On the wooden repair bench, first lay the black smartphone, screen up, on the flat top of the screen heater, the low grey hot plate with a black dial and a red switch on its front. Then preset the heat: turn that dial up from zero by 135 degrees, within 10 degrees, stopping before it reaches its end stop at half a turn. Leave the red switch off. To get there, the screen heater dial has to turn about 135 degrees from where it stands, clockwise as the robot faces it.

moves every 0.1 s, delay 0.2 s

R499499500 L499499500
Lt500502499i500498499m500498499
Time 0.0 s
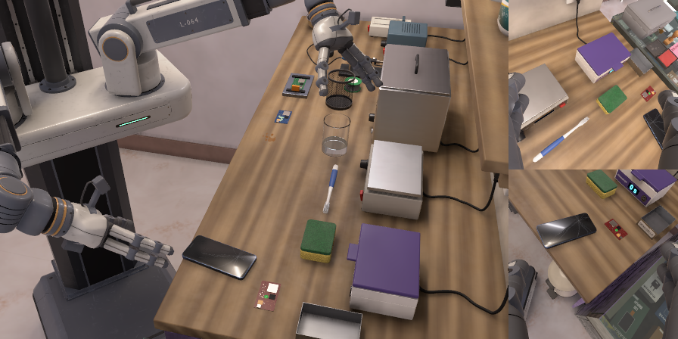C538 R450665418570564532558475423126t500425646i512574647m488574647e396626421 L550633497530566431420479445126t500575645i512426647m488426647e507600542

Lt500510494i500490495m500490495
Lt500519488i500480489m500480489
Lt500523483i500476484m500476484
Lt500518485i500481486m500481486
hold
Lt500504496i500495496m500495496
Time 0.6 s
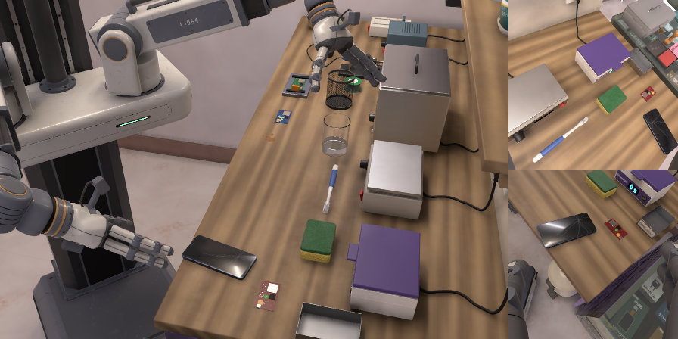C538 R450665418570564532558476422126t500425646i512574647m488574647e396626421 L550633497530566431420479445126t500596632i512405635m488405635e507600542

hold
Lt500499501i500501501m500501501
L496502496501502500500t500491508i500509505m500509505
L492508487503505500500t500498502i500502502m500502502
L486516477506508500500t500490507i500508506m500508506
L480521470509511500500t500494505i500505503m500505503
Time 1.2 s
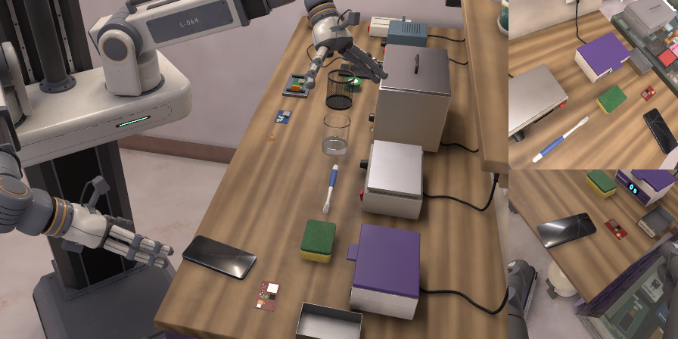C538 R450665418570564532558476422126t500425646i512574647m488574647e396626421 L549634496529567431418479446126t500598630i512403632m488403632e507601540

L474526465510513500500t500495504i500503501m500503501
L469530462511515500500i500502500m500502500
L465532461512517500500t500497501i500499499m500499499
L463532462513518500500t500488507i500507504m500507504
L461532465513518499500t500501499i500500499m500500499
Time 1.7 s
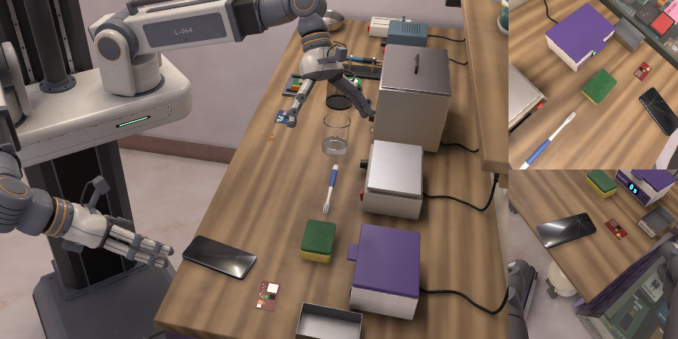C538 R450665418570564532558476423126t500425646i512574647m488574647e396626421 L538647480516577438409486461126t500592634i512407635m488407635e505606526

L459532467513518498500t500496503i500506503m500506503
L457533470513519498500t500506497i500499500m500499500
L456533472513520498500t500504498i500499500m500499500
L455534475512520497500
L453535478512520496500
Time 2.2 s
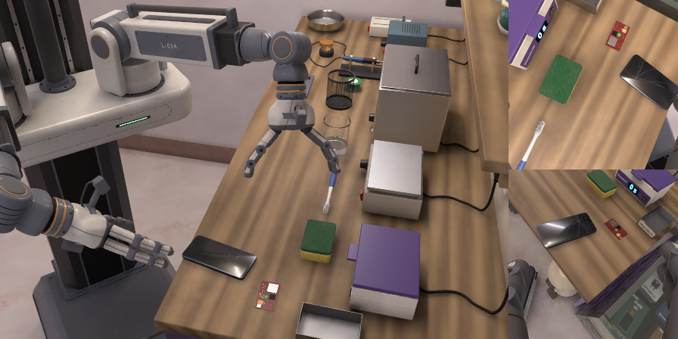C538 R450665418570564532558476422126t500425646i512574647m488574647e396626421 L514667460498591458400495494126t500588637i512411637m488411637e493616498

L453536482512520496500
L453537485512521495500
L458536488511519495500
L466534492509515496500
L477529496506511498500
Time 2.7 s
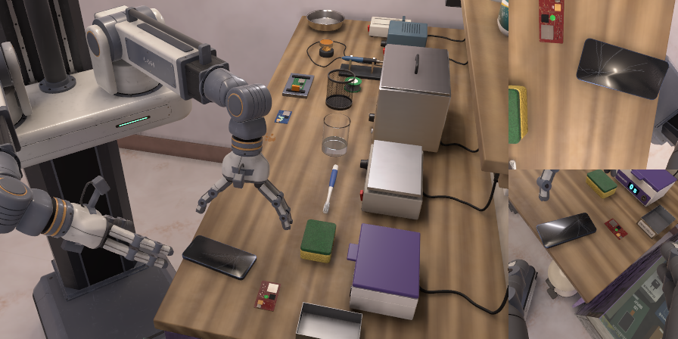C538 R450665418570564532558476422126t500425646i512574647m488574647e396626421 L492686450494598479404500528126t500591635i512410636m488410636e479626483

L486523499503506499500
L493514501501503499500
L498506501
hold
L500498501
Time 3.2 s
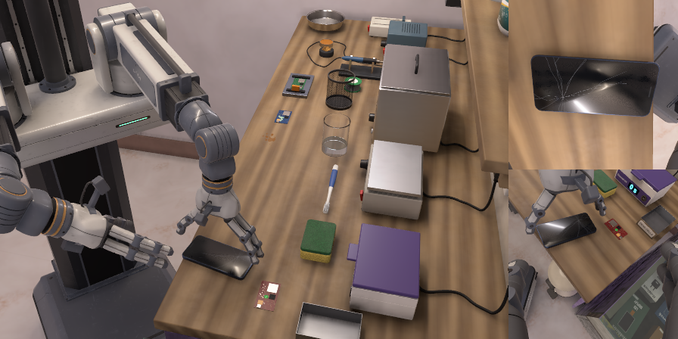C538 R450665417570564532558476422126t500425646i512574647m488574647e396626421 L480701448496599490411501545126t500591635i512410636m488410636e469637476

hold
hold
hold
L499498501
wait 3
L500500501
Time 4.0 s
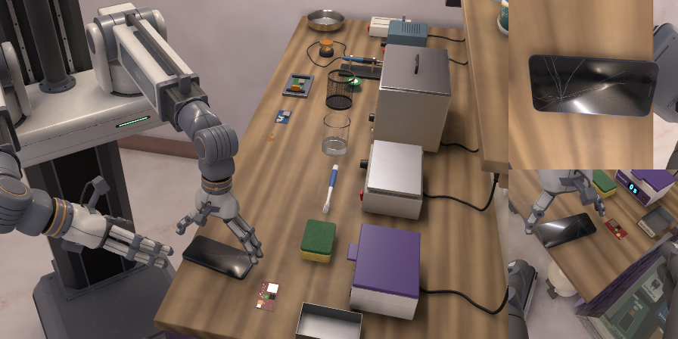C538 R450665418570564532558476422126t500425646i512574647m488574647e396626421 L480700449496599490410501545126t500591635i512410636m488410636e469636476

L500502501
L500504501
L500504502
L500504502
L500505502500501500500
L499505501
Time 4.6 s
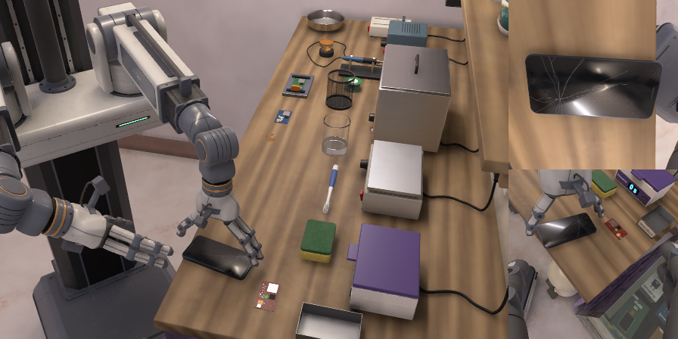C538 R450665418570564532558476422126t500425646i512574647m488574647e396626421 L480703449496599490410501545126t500591635i512410636m488410636e469638477

L499504501
L499504501
L500504501
L500504501
L500505501
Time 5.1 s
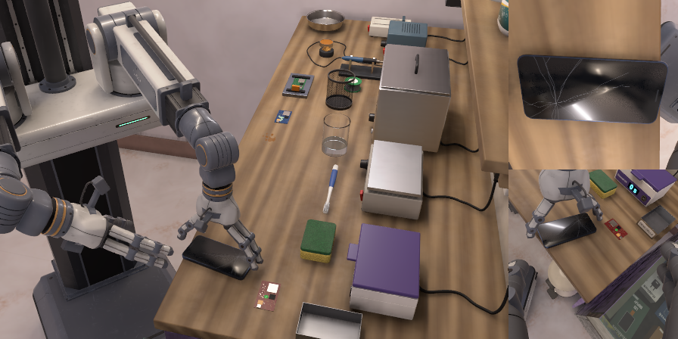C538 R450665418570564532558476422126t500425646i512574647m488574647e396626421 L480706449496599490411501545126t500591635i512410636m488410636e469641477

L500505501
L500504501
L499504500
L499504500
L500504501
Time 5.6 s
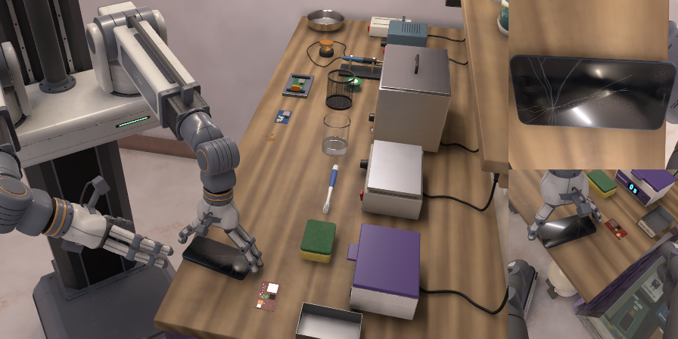C538 R450665417570564532558476422126t500425646i512574647m488574647e396626421 L480708449496599490411501545126t500591635i512410636m488410636e469643477

L500505501
hold
L499497501
hold
L500498500m500502501
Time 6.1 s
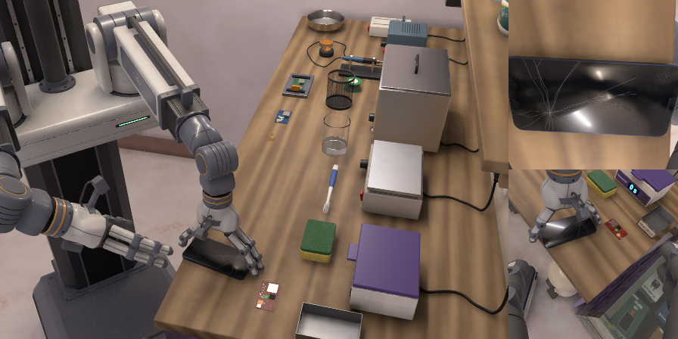C538 R450665418570564532558475422126t500425646i512574647m488574647e396626421 L480710449497599490411502545126t500591635i512409636m488408635e469644477

hold
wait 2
Lt500495504i500505504m500504504
Lm500504503
Lt500494504i500505504m500505504
Lt500493504i500506504m500507505
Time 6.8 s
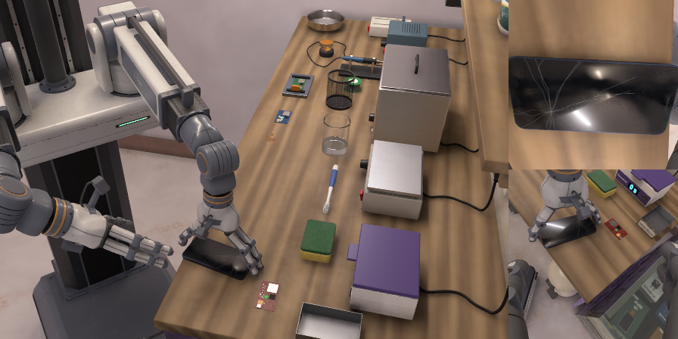C538 R450665418570564532558476422126t500425646i512574647m488574647e396626421 L480710449496599490411501545126t500590636i512410637m488409636e469644477

Lt500494504i500507505m500507505
Lt500500499i500508504m500509505
Li500509505m500510506
Lt500501499i500509504
Lt500502499m500509505
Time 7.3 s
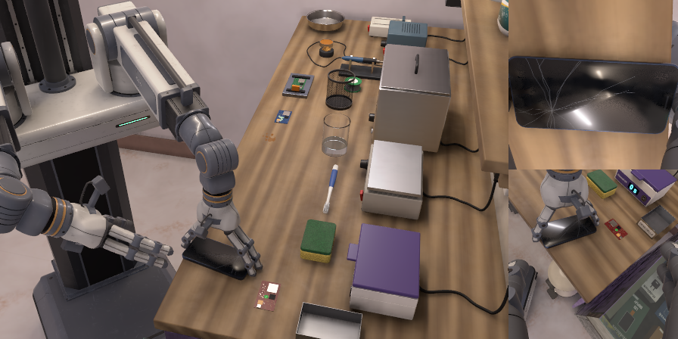C538 R450665418570564532558475422126t500425646i512574647m488574647e396626421 L480709449497599490411502545126t500585640i512415641m488412639e469643477

Lt500503499i500507504m500510505
Lt500502499i500501501
Lm500510505
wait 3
Lt500498501i500504502m500505502
Lt500488506i500513505m500513505
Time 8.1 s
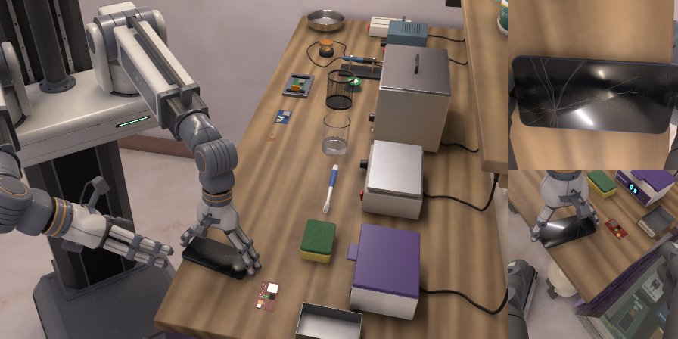C538 R450665418570564532558476422126t500425646i512574647m488574647e396626421 L481709449498599489411503545126t500588638i512418643m488415641e469643477

Lt500476510i500523508m500523509
Lt500468511i500530509m500530510
Li500529508
Lt500470509i500529508
Li500530508
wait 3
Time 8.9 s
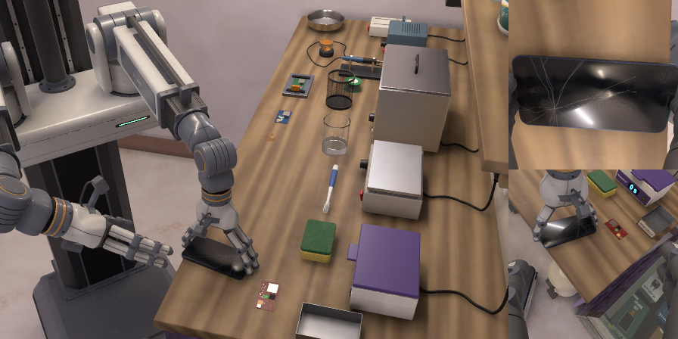C538 R450665418570564532558475422126t500425646i512574647m488574647e396626421 L480709449498599489411503545126t500582641i512421644m488419643e469643477

L500490500
L503476500501499503500
L512464499500495502500
L523460500500489501500
L538463502501482500500i500530508m500524507
L549468505501477500500
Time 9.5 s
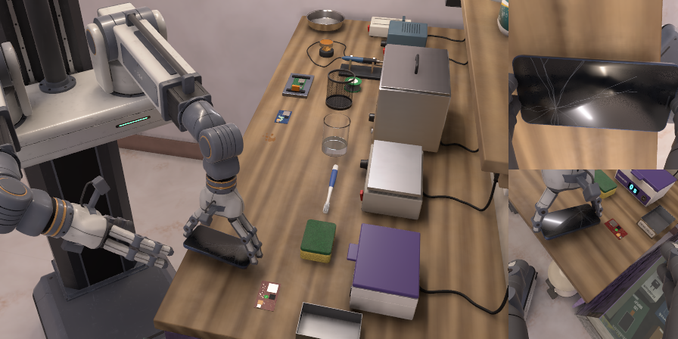C538 R450665417570564532558476422126t500425646i512574647m488574647e396626421 L484698449497599490409501541126t500583640i512421644m488421644e471636477

L554474509500475500500
L556478513500474499500
L556482517500473499500
L556485519500473499500
L555487522500473499500
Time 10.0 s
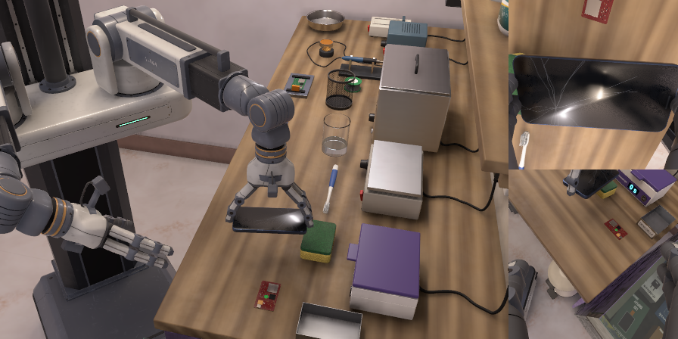C538 R450665417570564532558476422126t500425646i512574647m488574647e396626421 L514683454501599490400501493126t500583640i512421644m488421644e495623478

L554488525500474499500i500530508m500522507
L553490528500474499500
L552491530500474499500
L551493533499474499500
L550494536499475499500
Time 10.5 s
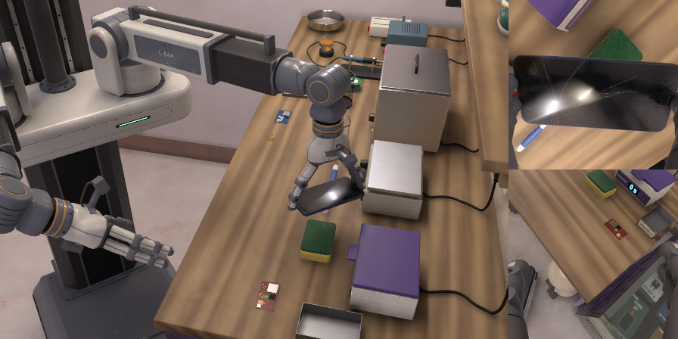C538 R450665418570564532558476422126t500425646i512574647m488574647e396626421 L541678466506599492413501451126t500583640i512421644m488421644e514619485

L548495538500475499500
L546497539500476499500
L544499541500476498500
L542501543499477498500
L535504539499479499500
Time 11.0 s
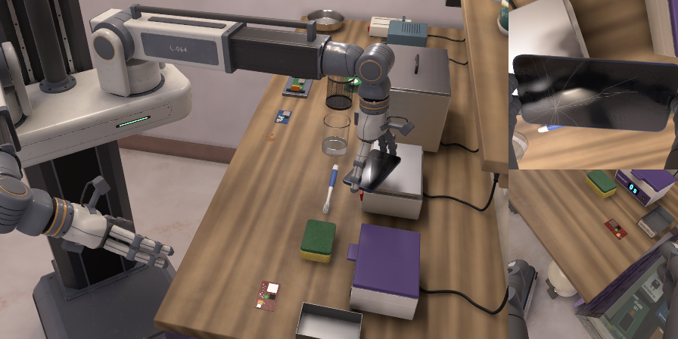C538 R450665418570564532558476422126t500425646i512574647m488574647e396626421 L570677488510599495448501414126t500583640i512421644m488421644e540618501

L528507533500483499500i500531508m500521507
L519509524500488499500
L511510516500493499500
L504506508500497499500
hold
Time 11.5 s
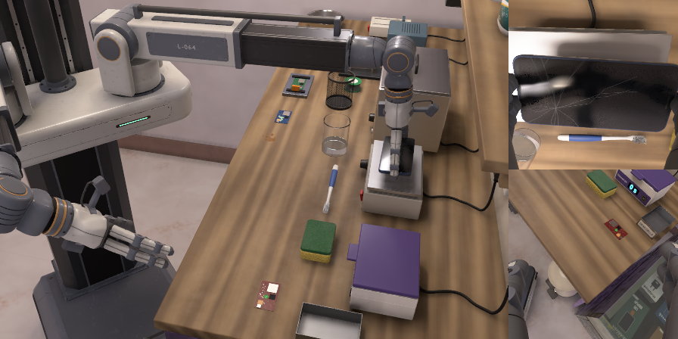C538 R450665418570564532558476422126t500425646i512574647m488574647e396626421 L583681503512599497473500404126t500583640i512421644m488421644e550621511

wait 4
L498498500
Lt500469509i500532508m500520506
hold
hold
L499499500
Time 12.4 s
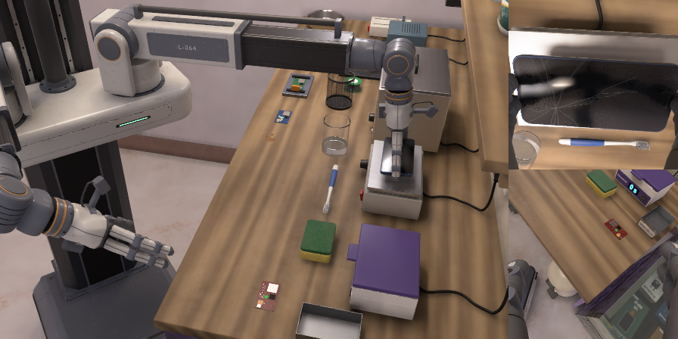C538 R450665418570564532558476422126t500425646i512574647m488574647e396626421 L584683504513599497474501403126t500583640i512421644m488421643e551623513

L499501501
L499503501
L499503501
L499503501
L499503501
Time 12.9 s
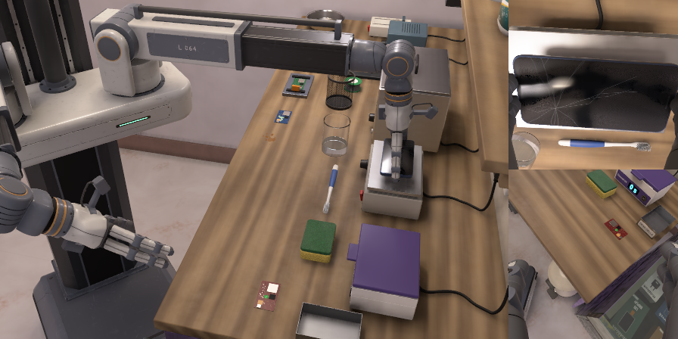C538 R450665418570564532558476422126t500425646i512574647m488574647e396626421 L584684504513599497474501403126t500583640i512421644m488421643e551624513

L499503501i500533508
L499503500
L499504500
L499504500
L499504501
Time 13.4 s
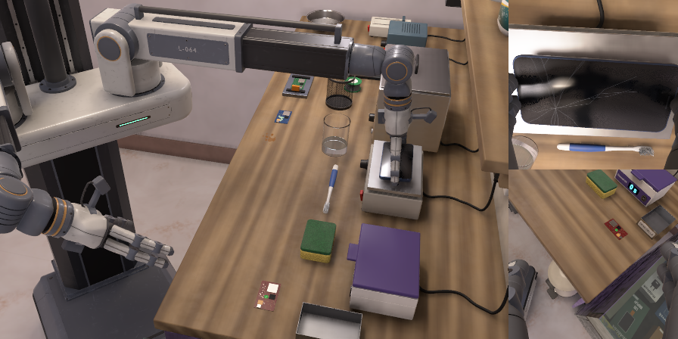C538 R450665418570564532558476422126t500425646i512574647m488574647e396626421 L584687504513599497474501403126t500583640i512421644m488421643e551626513

L498503501
L499498501
L499497501
hold
hold
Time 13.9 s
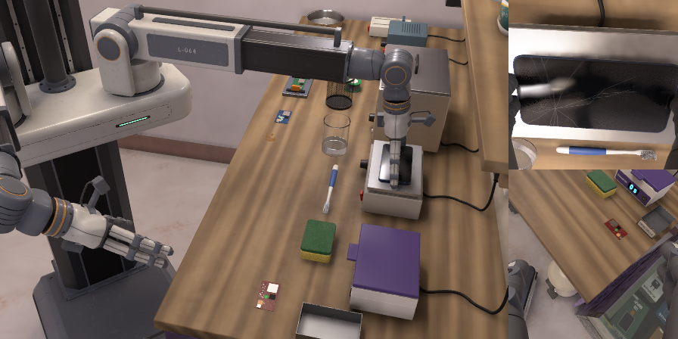C538 R450665418570564532558476422126t500425646i512574647m488574647e396626421 L584688504513599498474501403126t500583640i512421644m488421643e551627513

Li500534508m500519506
hold
Lt500480507i500522507m500512505
Lt500496502i500505502m500503501
L499499500t500501499i500499499m500499499
Lt500502499i500498499m500497499
Lt500502498i500497498m500496498
Lt500505496i500494496m500494496
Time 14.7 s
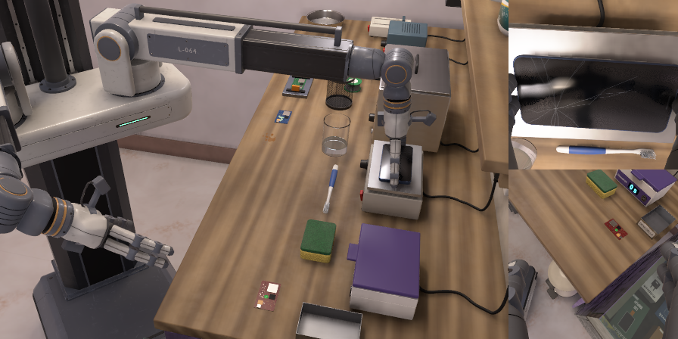C538 R450665418570564532558476422126t500425646i512574647m488574647e396626421 L584688504513599497474501403126t500585639i512420643m488420642e551627513

Lt500509493i500489492m500487491
Lt500507495m500491493
Lm500496496
Lt500501500
hold
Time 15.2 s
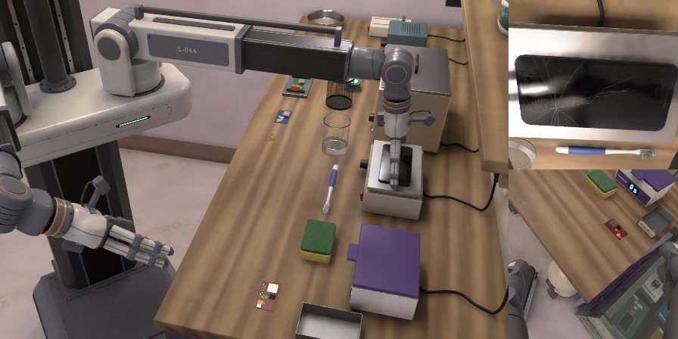C538 R450665418570564532558476422126t500425646i512574647m488574647e396626421 L584688504513599497474501403126t500593633i512410636m488408635e551627513

Lt500499501m500499500
L499497501
L499494501
L499490501
L497486501
L496483501
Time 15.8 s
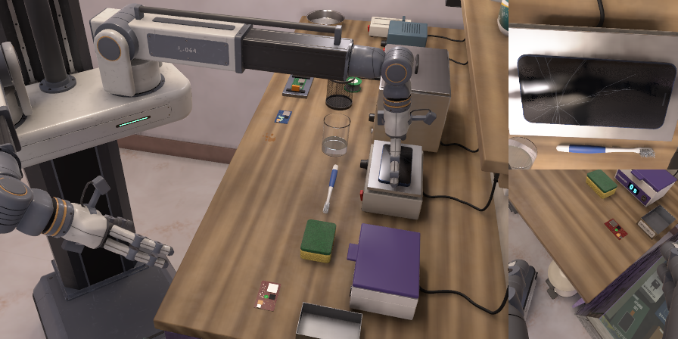C538 R450665418570564532558476422126t500425646i512574647m488574647e396626421 L584687504513599497474501403126t500593633i512408635m488408635e551627513

L496482501
L496485501
hold
hold
hold
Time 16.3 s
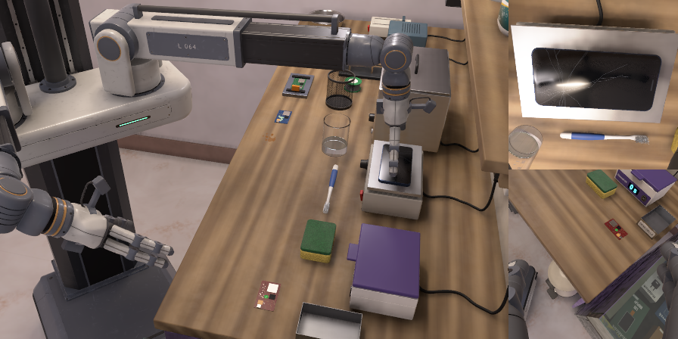C538 R450665418570564532558476422126t500425646i512574647m488574647e396626421 L582680505513599497474501403126t500593633i512408635m488408635e550620513

hold
L499498501
R499496501 L499495501
R499490501e500491500 L499489500e501490499
R499485500e500486500 L499485500e501486499
R499486500 L499486501
Re500494500 L499493501e500495500
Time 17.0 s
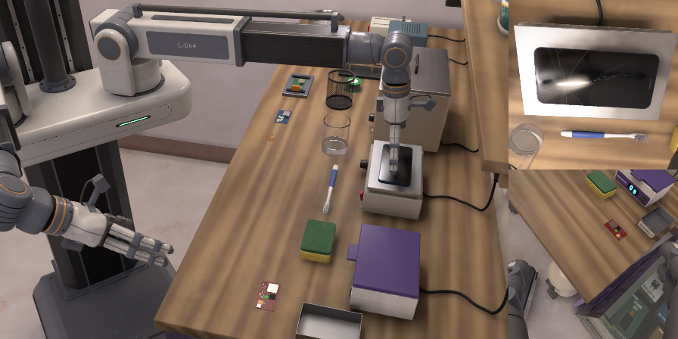C538 R450662418570564532558476422126t500425646i512574647m488574647e396622421 L582677504513599497474501403126t500593633i512408635m488408635e549616513

hold
hold
hold
hold
L498498501500500499500t500495503i500505503m500504503
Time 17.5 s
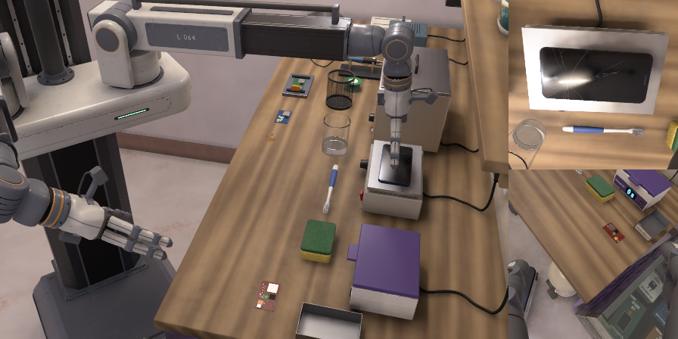C538 R450660418570564532558476423126t500425646i512574647m488574647e396621421 L582675505513599497474501403126t500593633i512408635m488408635e549615513

L495499503501499498500t500488509i500513509m500512509
L493499504501499497500m500512508
L491500504501500496500t500489507i500511507m500513508
L490500504501500495500t500487505i500512505m500513505
L489500505502500495500t500489503i500512503m500512503
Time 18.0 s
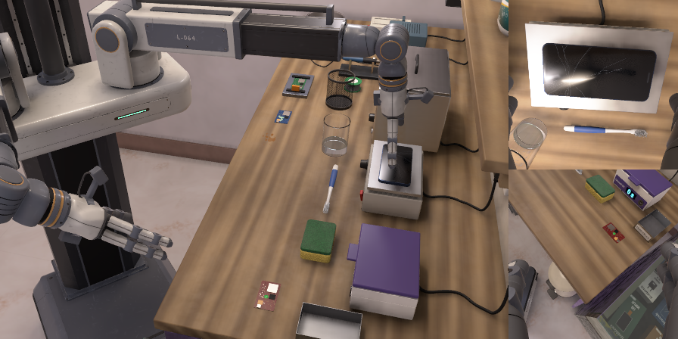C538 R450660418570564532558476423126t500425646i512574647m488574647e396621421 L580675506517599498475503403126t500582642i512420643m488420643e545616514

L488501506502499494500t500493502i500509502m500510502
L487502506502499493500i500512501m500513501
L486503507502500493500t500498500i500513500m500512500
L486503507502500493500t500494500i500512500m500511500
L486503508503499492500t500489500i500512500m500511500
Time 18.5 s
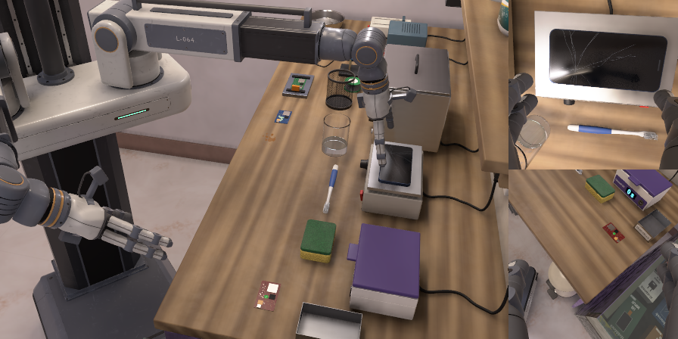C538 R450660418570564532558476422126t500425646i512574647m488574647e396621421 L574676509528596502476509403114t500570646i512439647m488440647e532618515

L486504507503499492500t500489500i500512500m500512500
L486505507503499492500t500491500i500512500m500511500
L487505507502499492500t500492500i500512500m500511500
L487506507502499492500t500491500i500512500m500512500
L488507508503499491500t500490500i500512500m500512500
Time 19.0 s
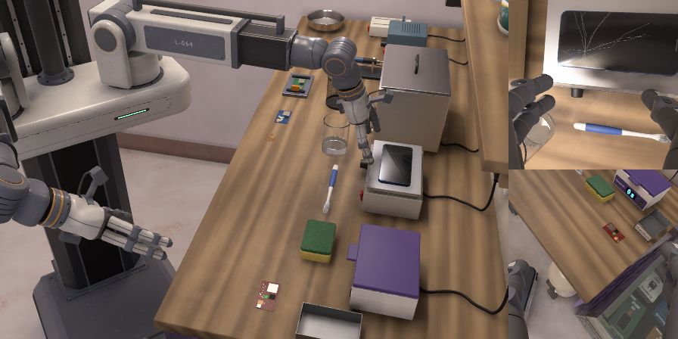C538 R450660418570564532558476422126t500425646i512574647m488574647e396621421 L568679513542591507480517404082t500556646i512456646m488456647e518623517

L489509507503499491500t500490500i500512500m500512500
L490509506503499492500t500490500i500512500m500512500
L492510506503499492500t500491500i500512500m500512500
L494510506503499491500t500489500i500505500m500506500
L495511505503498492500t500488500i500505500m500506500
